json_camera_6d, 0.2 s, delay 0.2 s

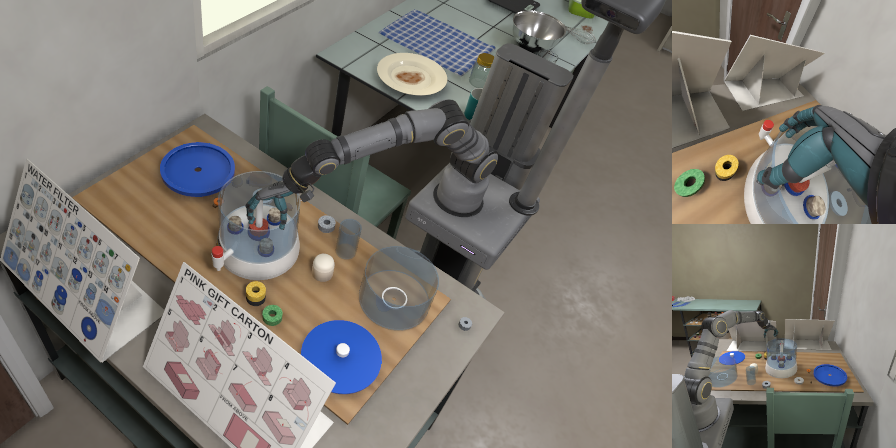R -164 -5 1420, -15 85 50, -97 -22 8, 61, tips 13 2 105, 20 76 105, 5 76 106. Base. Camera 1317, 11 -65 -75
{"arm": {"position": [-0.164, -0.005, 1.420], "rotation": [-0.173, 0.471, -0.865, -0.973, -0.216, 0.077], "gripper": 0.061, "thumb": [0.013, 0.002, 0.105], "index": [0.020, 0.076, 0.105], "middle": [0.005, 0.076, 0.106]}, "base": [0.000, 0.000, 0.000]}

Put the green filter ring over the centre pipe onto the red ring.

{"arm": {"position": [-0.157, 0.107, 1.441], "rotation": [0.213, 0.500, -0.840, -0.976, 0.078, -0.201], "gripper": 0.061, "thumb": [0.013, 0.002, 0.105], "index": [0.020, 0.076, 0.105], "middle": [0.005, 0.076, 0.106]}, "base": [0.000, 0.000, 0.000]}
